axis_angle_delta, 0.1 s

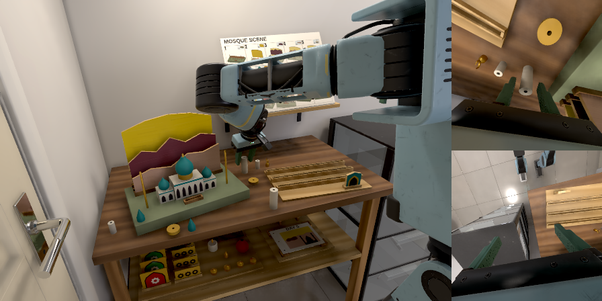R 341 -132 279, 0 0 -100, 0 100 0, 110. L 532 331 52, 34 6 -94, -18 98 0, 44. Base. Camera -337 633 513, 88 -23 -41, -28 -96 -5

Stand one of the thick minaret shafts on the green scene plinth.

right position: 0.0 0.0 0.0
left position: 0.0 0.0 0.0; gripper: 0.4
base: 0.0 0.0 0.0
